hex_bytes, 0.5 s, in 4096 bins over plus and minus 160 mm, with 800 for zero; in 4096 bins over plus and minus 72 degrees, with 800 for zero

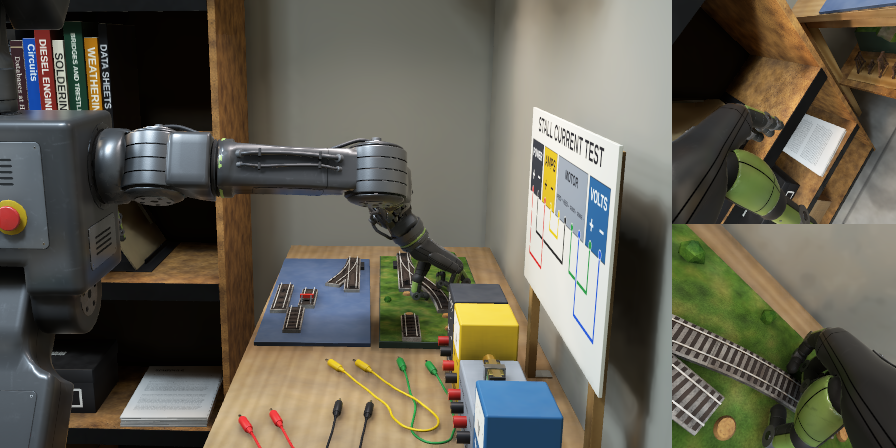R 199 498 1407, -1 100 1, 99 0 12, 24, tips 17 20 107, 17 72 107, 6 45 63, -10 42 56, -22 42 51. L -489 400 1507, -1 100 0, -53 -1 -85, 96, tips 15 12 123, 21 -106 124, 4 -106 125, -12 -107 122, -28 -104 102. Base. Camera 509, 0 24 97, 100 0 0

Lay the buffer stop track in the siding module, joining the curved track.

80680069F8018007F9C1880080080080580C7FA8008058498027F984F7FF7F1830800800800800800800000800800800800800800800800800800800800800800800800800800
